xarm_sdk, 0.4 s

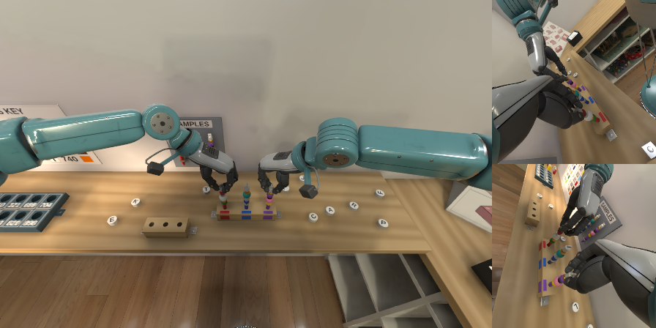R 451 -68 141, 0 -1 -100, 63 78 -1, 5, tips 14 36 124, 24 56 125, 6 57 125. L 455 68 141, 0 0 -100, -2 100 0, 5, tips 16 -37 124, 24 -57 125, 6 -57 124. Base. Head 0 45. Camera 135 0 547, 71 0 -71, 0 -100 0
right.set_servo_cartesian([451.4, -68.2, 141.0, -179.7, 0.5, 141.1])
right.set_gripper_position(48)
right.move_thumb(14.4, 35.8, 123.8)
right.move_index(24.1, 55.7, 125.3)
right.move_middle(6.4, 56.8, 124.7)
left.set_servo_cartesian([455.2, 68.0, 141.2, 179.8, 0.2, -179.0])
left.set_gripper_position(42)
left.move_thumb(15.8, -37.4, 123.6)
left.move_index(23.8, -57.2, 124.8)
left.move_middle(6.2, -57.1, 124.5)
base.move(0.0, 0.0, 0.0)
head.move(0.0, 45.0)

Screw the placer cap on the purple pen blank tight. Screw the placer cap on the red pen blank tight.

right.set_servo_cartesian([450.8, -66.5, 141.0, -179.9, 0.1, 94.3])
right.set_gripper_position(0)
right.move_thumb(16.4, 40.6, 122.8)
right.move_index(23.1, 52.7, 124.6)
right.move_middle(6.4, 54.7, 123.7)
left.set_servo_cartesian([456.1, 66.4, 141.1, 179.9, 0.0, -225.4])
left.set_gripper_position(0)
left.move_thumb(15.8, -45.4, 120.6)
left.move_index(22.6, -52.2, 122.8)
left.move_middle(6.3, -54.1, 123.4)
base.move(-0.1, 0.0, 0.0)
